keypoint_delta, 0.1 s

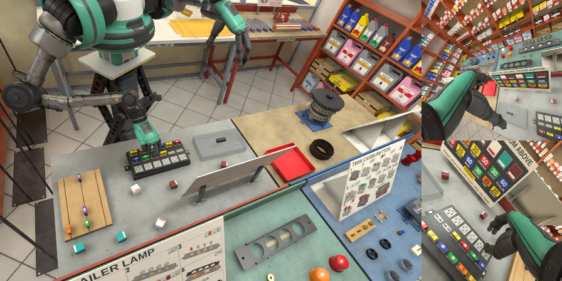R -101 731 568, 0 100 0, 69 0 -72, 29, tips 15 25 124, 23 69 125, 6 68 126, -10 40 66, -21 39 60. L 101 317 630, 0 100 0, -87 0 49, 96, tips 15 12 123, 21 -106 124, 4 -106 125, -13 -107 122, -28 -104 102. Base. Camera 871, 14 74 66, 98 -19 0

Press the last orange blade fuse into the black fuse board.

R463509449514500509486500490t500500500i500500500m500500500r500500499l500500499 L501500501 B500500500
